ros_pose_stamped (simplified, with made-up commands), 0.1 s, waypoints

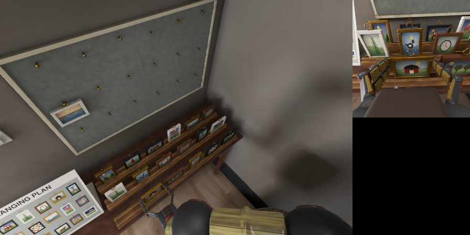R 542 211 78, 96 -2 -27, -2 -100 1, 119. Base. Camera 257 293 1037, 49 -39 -78, -62 -79 1
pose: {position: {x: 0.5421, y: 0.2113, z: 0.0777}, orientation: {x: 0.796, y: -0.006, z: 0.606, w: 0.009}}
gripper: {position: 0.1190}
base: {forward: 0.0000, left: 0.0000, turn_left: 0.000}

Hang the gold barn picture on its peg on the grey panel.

pose: {position: {x: 0.5490, y: 0.2026, z: 0.1532}, orientation: {x: 0.794, y: -0.002, z: 0.608, w: 0.008}}
gripper: {position: 0.1082}
base: {forward: 0.0003, left: -0.0006, turn_left: 0.001}
